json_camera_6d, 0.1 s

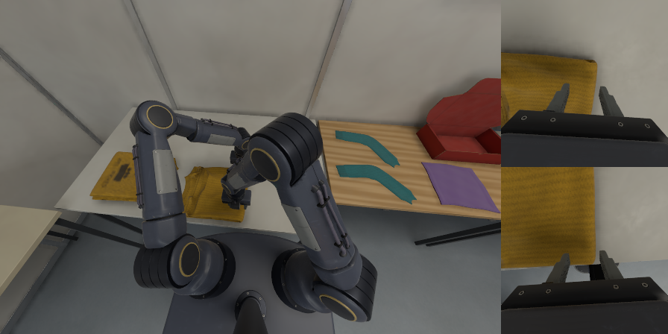R -54 171 736, 0 56 83, 100 8 -5, 52. L -36 12 844, -1 56 83, 100 8 -4, 52. Base. Head 6 56. Camera 796, 0 -56 -83
{"right": {"position": [-0.054, 0.171, 0.736], "rotation": [0.094, -0.825, 0.557, 0.996, 0.079, -0.050], "gripper": 0.052}, "left": {"position": [-0.036, 0.012, 0.844], "rotation": [0.093, -0.827, 0.555, 0.996, 0.084, -0.043], "gripper": 0.052}, "base": [0.000, 0.000, 0.000], "head": [0.099, 0.979]}

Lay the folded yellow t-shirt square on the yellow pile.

{"right": {"position": [-0.053, 0.178, 0.745], "rotation": [0.094, -0.825, 0.557, 0.996, 0.079, -0.050], "gripper": 0.052}, "left": {"position": [-0.035, 0.019, 0.853], "rotation": [0.093, -0.827, 0.554, 0.996, 0.084, -0.043], "gripper": 0.052}, "base": [0.000, 0.000, 0.000], "head": [0.100, 0.979]}
